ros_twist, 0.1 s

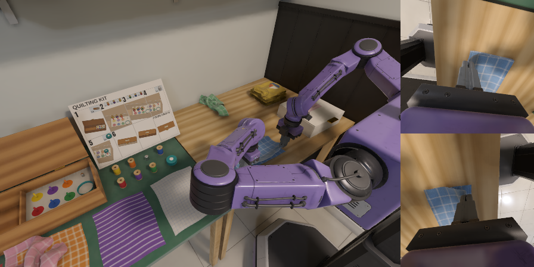R 360 -21 57, 1 0 -100, -100 0 -1, 2. L 359 227 56, 0 0 -100, 100 0 0, 2. Base. Camera 11 646 717, 63 -39 -67, -54 -84 -2

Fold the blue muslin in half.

right_twist: {linear: {x: 0.084, y: 0.000, z: 0.103}, angular: {x: 0.00, y: 0.00, z: 0.00}}
right_gripper: {position: 0.003}
left_twist: {linear: {x: 0.087, y: -0.001, z: 0.095}, angular: {x: 0.00, y: 0.00, z: 0.00}}
left_gripper: {position: 0.003}
cmd_vel: {linear: {x: 0.000, y: 0.000}, angular: {z: 0.00}}
